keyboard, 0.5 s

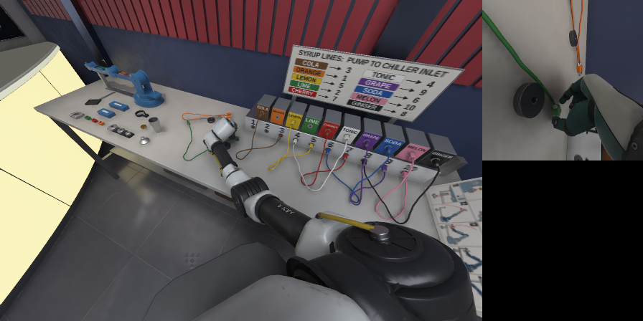R -24 579 655, 52 81 29, -49 1 87, 15, tips 15 25 124, 15 68 125, 6 43 75, -10 40 66, -21 39 59. Base. Head -25 48. Camera 600, 1 76 64, 100 -1 0

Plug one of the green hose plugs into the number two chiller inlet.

> f4 x1
